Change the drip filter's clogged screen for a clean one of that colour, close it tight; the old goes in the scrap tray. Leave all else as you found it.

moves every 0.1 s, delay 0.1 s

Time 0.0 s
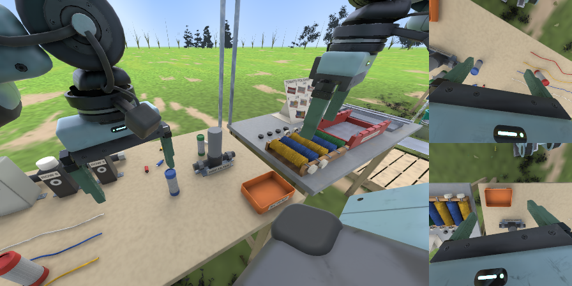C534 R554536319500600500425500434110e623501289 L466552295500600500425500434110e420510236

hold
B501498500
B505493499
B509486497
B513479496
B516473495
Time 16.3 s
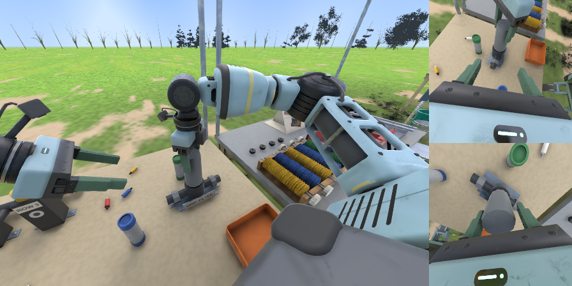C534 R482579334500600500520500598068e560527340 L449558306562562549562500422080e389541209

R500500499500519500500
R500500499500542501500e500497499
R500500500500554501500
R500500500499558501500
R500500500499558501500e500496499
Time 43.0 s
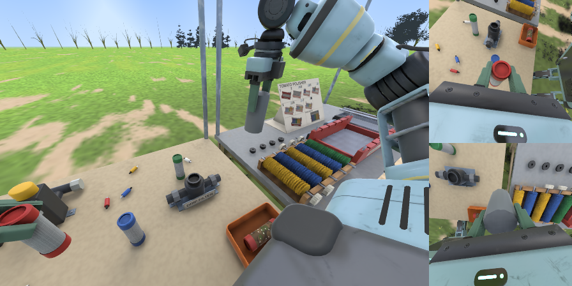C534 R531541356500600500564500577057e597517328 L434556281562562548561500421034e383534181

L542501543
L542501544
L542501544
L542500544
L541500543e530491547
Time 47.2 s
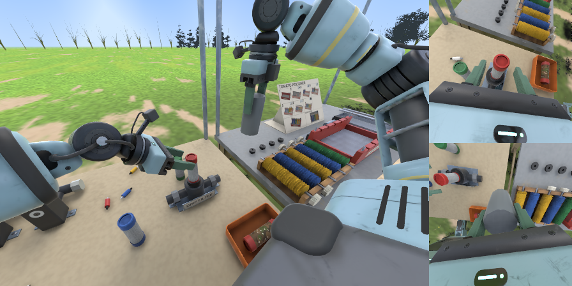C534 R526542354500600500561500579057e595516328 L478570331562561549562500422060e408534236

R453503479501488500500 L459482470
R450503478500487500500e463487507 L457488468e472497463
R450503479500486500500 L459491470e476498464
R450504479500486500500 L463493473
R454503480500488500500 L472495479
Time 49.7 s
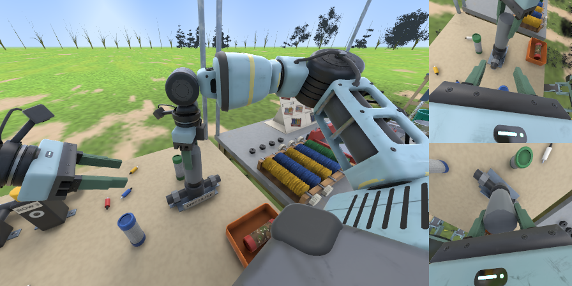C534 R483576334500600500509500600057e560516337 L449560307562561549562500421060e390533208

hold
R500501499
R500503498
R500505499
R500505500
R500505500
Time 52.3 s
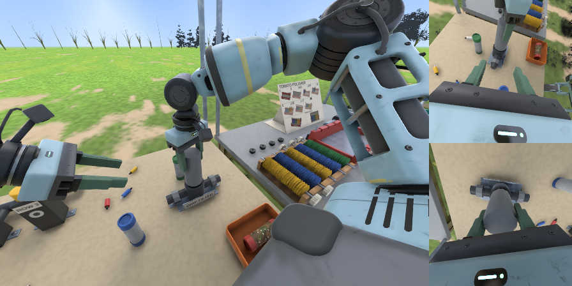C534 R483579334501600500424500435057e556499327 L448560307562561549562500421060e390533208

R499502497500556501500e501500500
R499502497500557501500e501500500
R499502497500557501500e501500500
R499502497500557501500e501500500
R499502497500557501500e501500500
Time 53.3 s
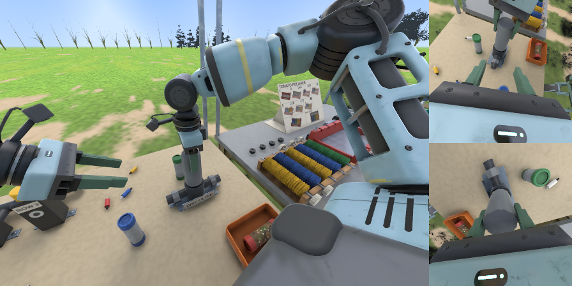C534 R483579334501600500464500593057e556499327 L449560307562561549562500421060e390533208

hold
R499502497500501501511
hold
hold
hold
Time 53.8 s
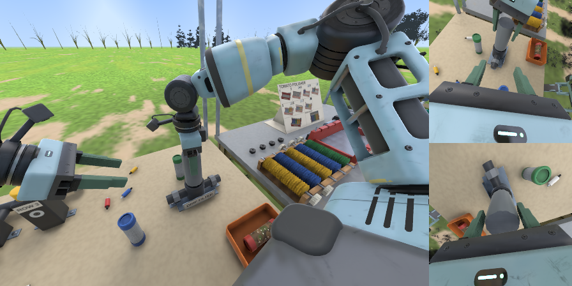C534 R483580333500600500465500594068e556499327 L449560307562561549562500421060e390533208

R500500501501497500500e502503503
R500500501501477500500e508522515
R501500501500454500500e510530519
R501500502500444500500
R500499501501442500500e503513507
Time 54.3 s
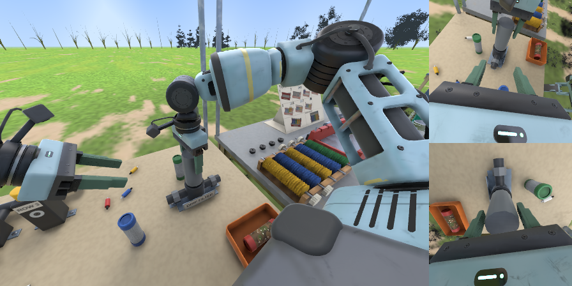C534 R483580333500600500427500568068e559506332 L448560307562561549562500421060e390533208

R500499500501441499500
R500500501500442499500
R500500501500441500500e502513506
R501500500500441500500
R501500500500442499500
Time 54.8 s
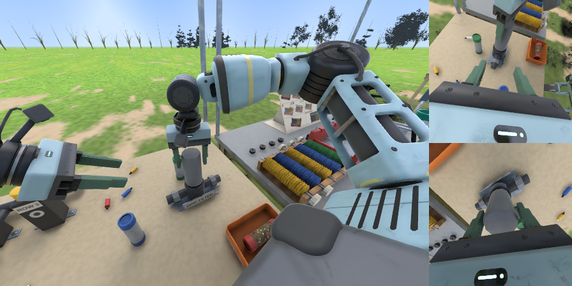C534 R483579334500600499411499454068e560514336 L449560307562561549562500421060e390533208

R500500501501441499500e500509504
R499500500501441500500
R500500500500441500500
R500500500500442499500e500508503
R500500500501442499500
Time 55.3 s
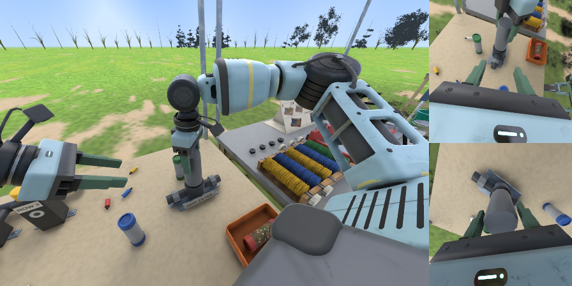C534 R483579334500600500503500400068e560518338 L448560307562561549562500421060e390533208

R500500500501441500500e501509503
R501499501500441500500
R501500501500441499500
R500500500501441499500e499508503
R499500499501441500500
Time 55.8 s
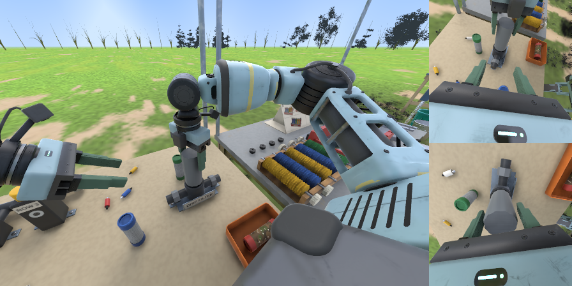C534 R483579334500600500586500450068e561521339 L449560307562561549562500421060e390533208

R500500500500441500500
R500500500500442499500e500507502
R500500500501444499460
R500500500501463500460
R500500500500486500460
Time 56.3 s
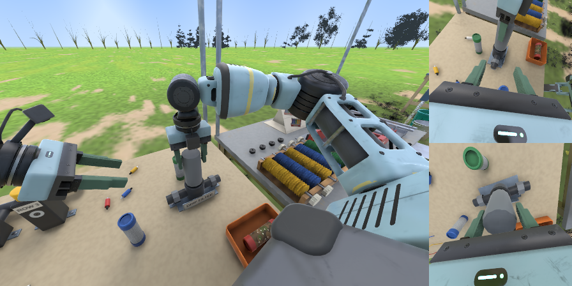C534 R482579334500600500584500554057e560525340 L449560307562561549562500421060e390533208

R501500501500498500490
R501500501500503500490
R501500501500523500490
R501500501500547500500e501497499
R501500500499558501500
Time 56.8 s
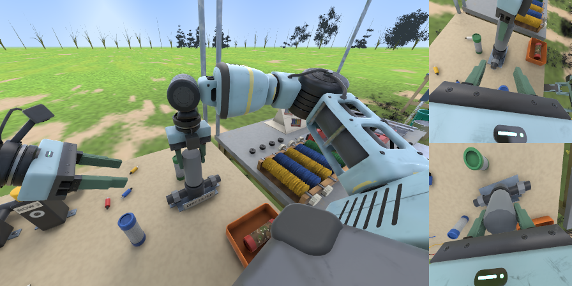C534 R482579334500600500594500535057e560525340 L449560307562561549562500421060e390533208

R501500500499560501500
R501500500499560501500e502496499
R501500500499560501500
R501500500500559502500
R500500500500560502500e503494498
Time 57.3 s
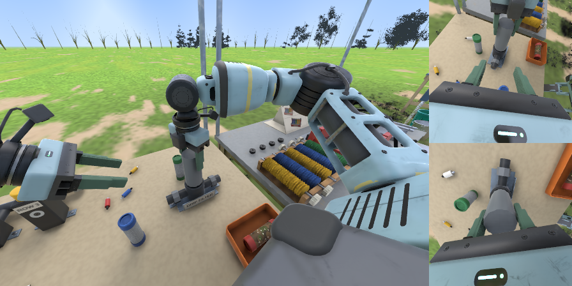C534 R483580334501600500572499431057e560522339 L448560307562561549562500421060e390533208

R500500500500560502500
R500500500500560502500
R500500500500559502500e503493497
R500500501500559502500
R500500500500559501500e502493497
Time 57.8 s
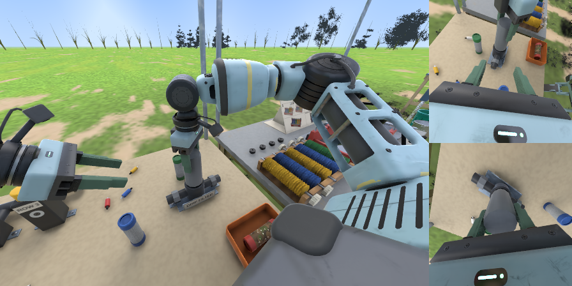C534 R483579334501600499469500405057e560517337 L449560307562561549562500421060e390533208

R500500500500559501500
R500500500500559501500
R500500500501559501500e501493497
R500500500501559501500
R500500500501559501500
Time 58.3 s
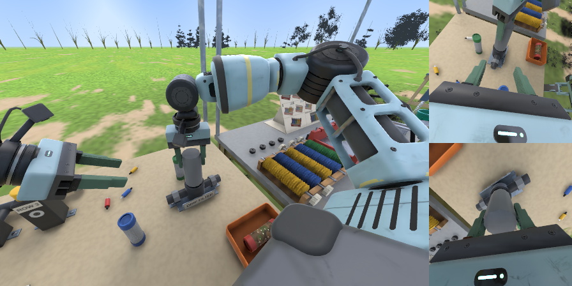C534 R483580334501600499400501498057e559512335 L449560307562561549562500421060e390533208

R500500500501560501500
R500500500501560501500
R500500500501559501500e500490495
R500500500501556501511
R500500500501535501500
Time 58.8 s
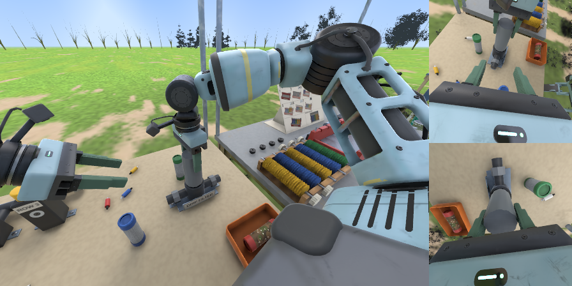C534 R483580334501600499446501584058e559507332 L449560307562561549562500421060e390533208

R500500500501513501500
hold
R500500500500497500500
R500500500500478500500
R500500500500455500500
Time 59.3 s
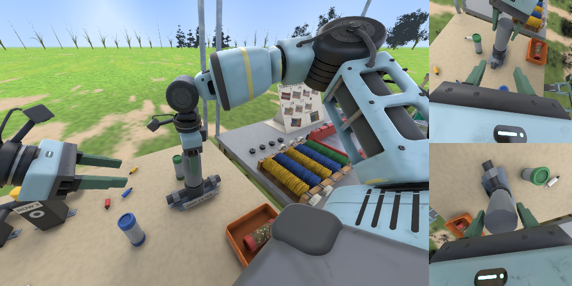C534 R482580334500600500452500588068e559506332 L448560307562561549562500421060e390533208

R501500500501444500500
R500500501501441500500e503514507
R500500500500441499500
R500500501500441499500
R500500500501441500500
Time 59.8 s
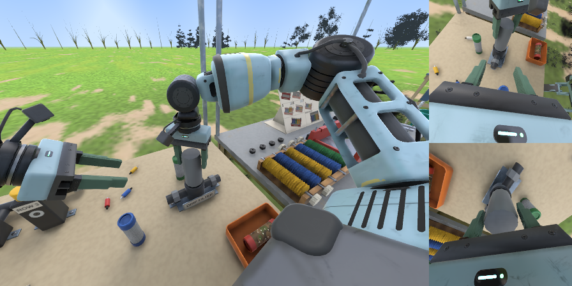C534 R483580334500600500400500497068e560512335 L449560307562561549562500421060e390533208

R500500500501441500500e502513506
R500500500500441499500
R500500501500441499500
R500500500501441500500
R501500500501442500500e501508503
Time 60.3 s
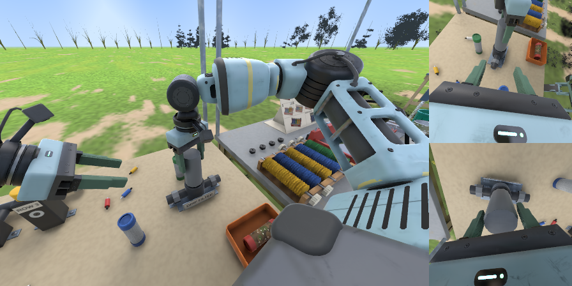C534 R482580334500600500450500414068e560516337 L449560307562561549562500421060e390533208

R501500500501441499500
R500500501500441499500e500508503
R499500500500441499500
R500500500501442500500e500509503
R500500500501442500500
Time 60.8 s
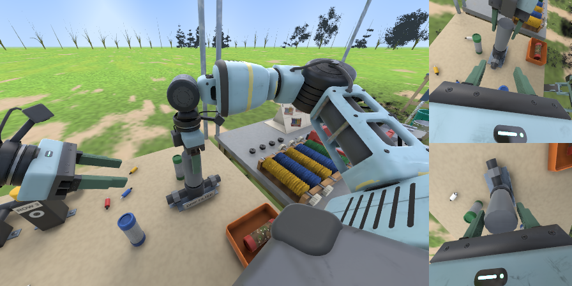C534 R483580334500600500556500417068e560520338 L449560307562561549562500421060e390533208

R501500500500441499500
R500500500500442499500e499509503
R500500500501441500500
R500501501501441500500
R500500500500444499460e499507502
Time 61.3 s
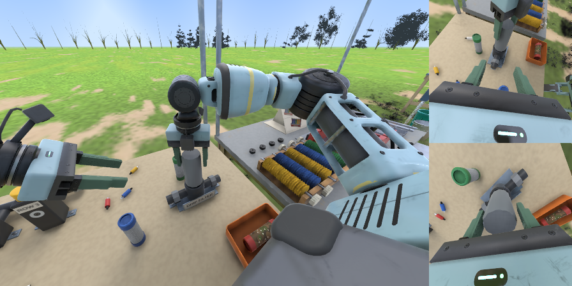C534 R483580334500600500599500516068e561525340 L448560307562561549562500421060e390533208

R500500500500465499460
R500500500500487500460
R502500501500498500490
R501500501500500500490
R501500501500500500490
hold
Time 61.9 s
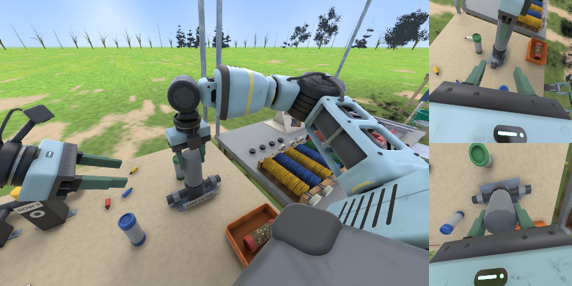C534 R482580334500600500583500556057e560527340 L448560307562561549562500421060e390533208

hold
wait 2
R501500501500526500500
R501500501500551500500
R501500500500560501500e501494498
R501500500500560501500
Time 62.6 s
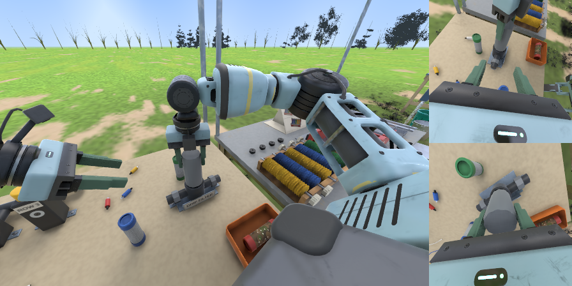C534 R482580334501600500600499500057e560524340 L449560307562561549562500421060e390533208

R501500500500560501500
R500500500500560501500e501493498
R500500500500560501500
R500501500500560502500e502495498
R500501500500560502500
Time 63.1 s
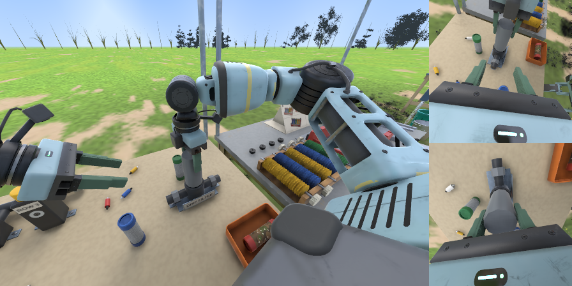C534 R483580334501600500553499415057e560521338 L448560307562561549562500421060e390533208

R499501500500559502500
R499501500500559502500e501494498
R499501500500559502500
R499501500500558501500
R499501500500558501500e501493497
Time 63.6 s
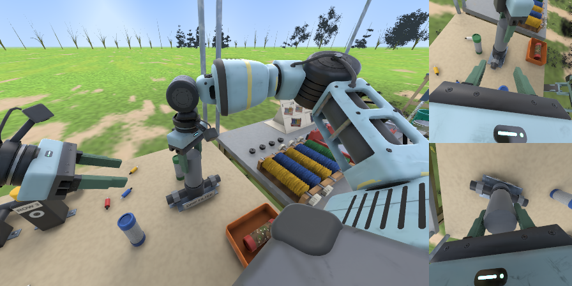C534 R482580334501600499437500423057e560516337 L448560307562561549562500421060e389533208

R499501500500559501500
R499501500500559501500e501493497
R499501500500558501500
R499501500501559501500
R499501500501559501500e500490495
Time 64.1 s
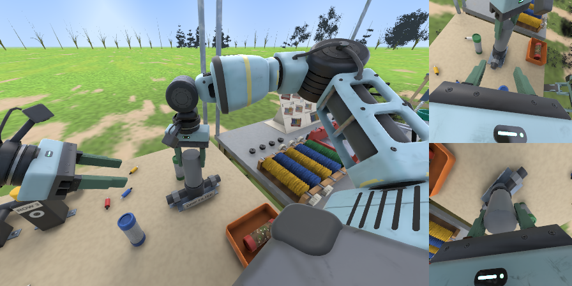C534 R482580334501600499403501524057e559510334 L448560307562561549562500421060e389533208

R499501500501558501500
R500501500501559501500
R500501500501555501511
R500501499501533501500e500495497
R500501499501512501500
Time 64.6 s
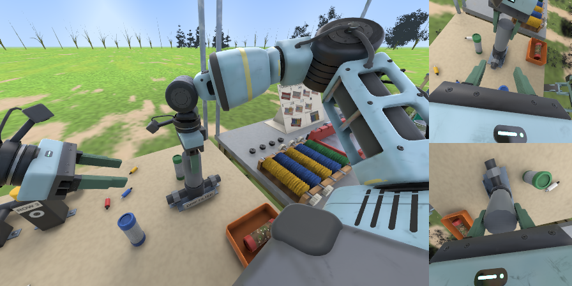C534 R482580334500600500464500593068e558505331 L449560307562561549562500421060e390533208

hold
R500499501500496500500
R500499501500475500500
R500500500501453500500
R500500500501443500500
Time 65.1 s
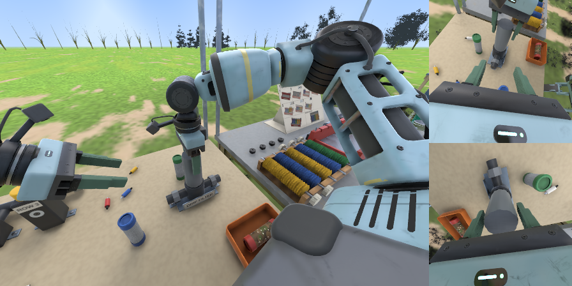C534 R482580334500600500434500575068e559507332 L449560307562561549562500421060e390533208

R500500500500441499500e502513507
R500500501500441500500
R500501501500441500500
R500500500501441499500e501511505
R500499500501440499500
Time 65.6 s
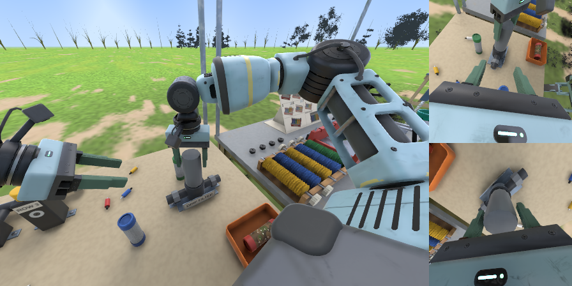C534 R482580334500600500401500484068e560512335 L448560307562561549562500421060e390533208

R500500500500441500500
R500500500500442500500
R501501500501442499500e500510504
R500500500501441499500
R500500500500441500500
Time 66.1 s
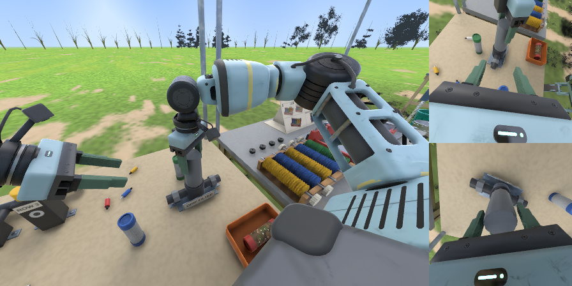C534 R482580334500600500472500404068e560517337 L449560307562561549562500421060e390533208

R500500500500441500500e501508503
R500500500501441499500
R500500501501442499500e499509503
R500500500500442500500
R500501500500441500500
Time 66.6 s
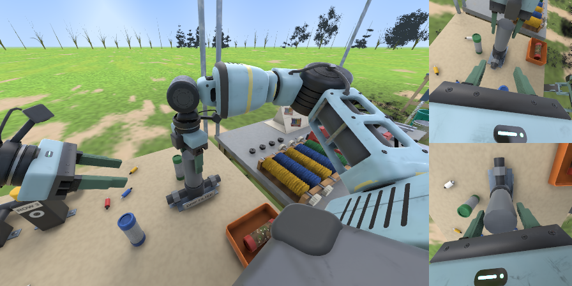C534 R482580334500600500582500442068e560523339 L449560307562561549562500421060e390533208

R500500500501441499500e499506502
R500500500501441499500
R500500500500441500500
R500500501500446500460e502507502
R500500501501466500460
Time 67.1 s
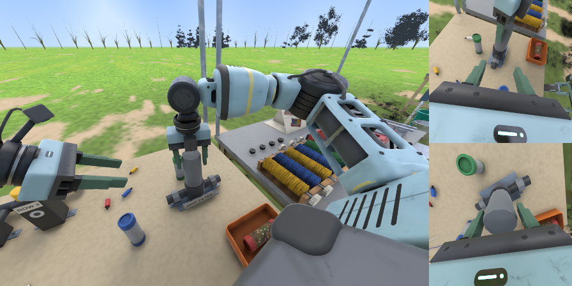C534 R482581334500600500588500547062e560526340 L448560307562561549562500421060e390533208

R500500500500489500460
R501500500500499500490
R501500500500504500490
R501500500500525500490
R501500500500548500500e500494498
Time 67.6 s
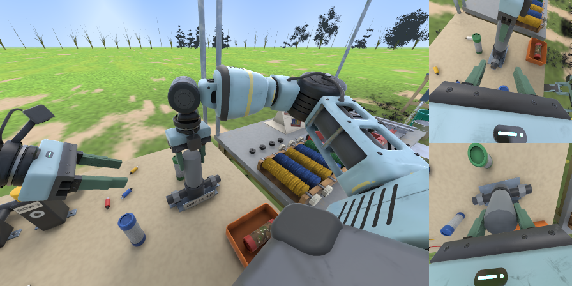C534 R482581334500600500587500550057e560527340 L448560307562561549562500421060e390533208

R501500500499558500500
R500500499499560501500e500496499
R500500499499559501500
R500500499499559501500
R500500499499559502500e501495498
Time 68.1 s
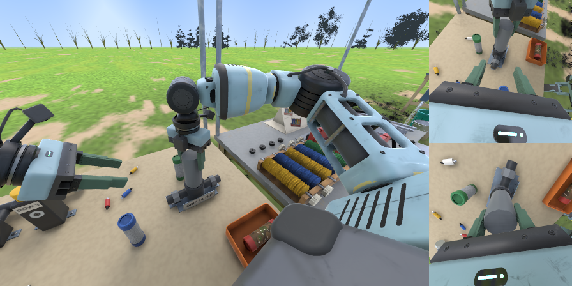C534 R482581334501600500584499446057e560523339 L448560307562561549562500421060e390533208

R499500499499559502500
R499500500500559502500
R499500500500559502500e502494498
R499500500500559502500
R499500500500559502500e502495498
